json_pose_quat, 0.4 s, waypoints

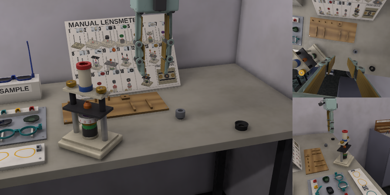R 852 260 205, -2 0 -100, 89 -45 -2, 55. Base. Camera 194 -435 547, 61 67 -42, 74 -67 -1
{"arm": {"position": [0.852, 0.260, 0.205], "rotation": [0.006, -0.852, -0.523, 0.008], "gripper": 0.055}, "base": [0.000, 0.000, 0.000]}

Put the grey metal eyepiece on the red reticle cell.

{"arm": {"position": [0.953, 0.237, 0.081], "rotation": [-0.001, -0.855, -0.518, -0.002]}}
